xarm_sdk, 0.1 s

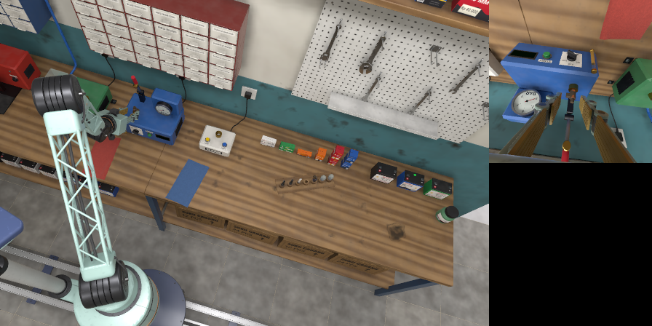R 853 313 216, 74 -1 -67, 1 100 0, 50. Camera -24 -378 1818, 44 3 -90, 27 -96 11
arm.set_servo_cartesian([853.0, 313.2, 216.4, -179.9, 48.1, 179.5])
arm.set_gripper_position(241)

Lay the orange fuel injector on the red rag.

arm.set_servo_cartesian([858.0, 313.8, 212.4, -180.0, 48.1, 179.5])
